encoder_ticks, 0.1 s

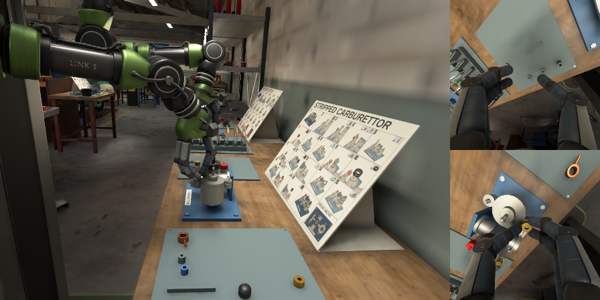R joints -29 -19 102 7 -39 165, 376 -55 100, 10 0 -99, -77 -63 -8, 9, tips 0 -13 145, 12 13 146, -12 12 147. L joints 5 -8 104 20 -113 51, 397 238 145, 15 18 -97, -62 -75 -24, 40, tips 0 29 146, 12 -28 146, -12 -28 146. Torso joints 826. Base. Camera 388 -641 331, 8 96 -28, 100 -7 6
1718,1832,3210,2129,1606,3923,9,0,-13,145,12,13,146,-12,12,147,2107,1953,3228,2277,761,2624,40,0,29,146,12,-28,146,-12,-28,146,826,0,0,2048

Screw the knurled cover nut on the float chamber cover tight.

1748,1837,3209,2262,1562,3710,12,0,-14,145,12,14,145,-12,13,146,2107,1953,3227,2277,761,2624,40,0,30,146,12,-27,146,-12,-28,146,826,0,0,2048
